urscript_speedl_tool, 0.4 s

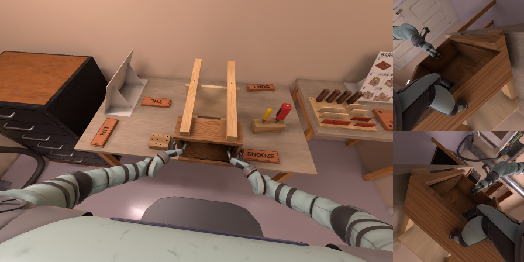R 194 690 359, 12 14 98, -99 0 12, 7, tips 13 30 104, 18 50 105, 1 50 105. L -88 691 412, 11 13 99, -99 0 11, 7, tips 13 -30 104, 18 -49 106, 2 -50 105. Base. Head 6 56. Camera 1568, 0 83 56, 100 0 0

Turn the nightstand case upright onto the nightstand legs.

speedl(in_tool([-0.040, 0.000, -0.004, -0.01, 0.07, 0.00]), a=5) # right
rq_move(255) # right
set_thumb([0.000, 0.000, 0.000]) # right
set_index([0.000, 0.000, 0.000]) # right
set_middle([0.000, 0.000, 0.000]) # right
speedl(in_tool([-0.038, 0.001, -0.005, 0.00, 0.07, 0.00]), a=5) # left
rq_move(255) # left
set_thumb([0.000, 0.000, 0.000]) # left
set_index([0.000, 0.000, 0.000]) # left
set_middle([0.000, 0.000, 0.000]) # left
set_base([0.000, 0.000, 0.000])
set_head([0.00, 0.00])
